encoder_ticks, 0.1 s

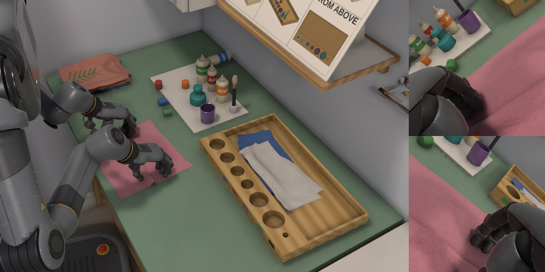R joints 1 43 -70 119 -20 -58 67, 343 -46 21, 2 2 -100, 95 32 2, 43, tips 17 18 123, 26 77 125, 6 78 124, -15 77 121. L joints -23 37 -59 121 -41 -73 88, 285 127 20, 1 1 -100, -95 -32 -2, 44, tips 17 -17 123, 26 -77 125, 6 -77 124, -15 -77 121. Torso joints 743. Camera 261 -930 991, 19 70 -69, 96 -27 -1
2063,2535,1255,3397,1818,1386,2812,43,17,18,123,26,77,125,6,78,124,-15,77,121,1784,2466,1379,3423,1586,1217,3045,44,17,-17,123,26,-77,125,6,-77,124,-15,-77,121,743

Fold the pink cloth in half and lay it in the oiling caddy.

2069,2532,1257,3393,1825,1386,2809,44,17,17,123,26,78,125,6,77,124,-16,76,121,1789,2465,1384,3424,1594,1217,3039,43,17,-17,123,27,-77,125,6,-77,125,-15,-77,121,743
